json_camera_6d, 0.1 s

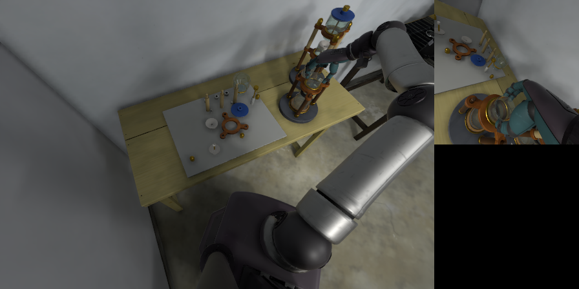R 416 -281 753, 1 43 90, -86 -46 23, 51, tips 16 14 124, 24 80 125, 6 79 125, -10 43 56, -22 42 51. Camera 749, 0 -45 -89
{"arm": {"position": [0.416, -0.281, 0.753], "rotation": [-0.517, 0.775, -0.364, -0.856, -0.461, 0.235], "gripper": 0.051, "thumb": [0.016, 0.014, 0.124], "index": [0.024, 0.080, 0.125], "middle": [0.006, 0.079, 0.125], "ring": [-0.010, 0.043, 0.056], "little": [-0.022, 0.042, 0.051]}}

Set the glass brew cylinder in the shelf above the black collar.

{"arm": {"position": [0.416, -0.279, 0.758], "rotation": [-0.517, 0.774, -0.364, -0.856, -0.461, 0.235], "gripper": 0.036, "thumb": [0.016, 0.032, 0.122], "index": [0.023, 0.071, 0.124], "middle": [0.006, 0.071, 0.123], "ring": [-0.010, 0.043, 0.056], "little": [-0.022, 0.042, 0.051]}}
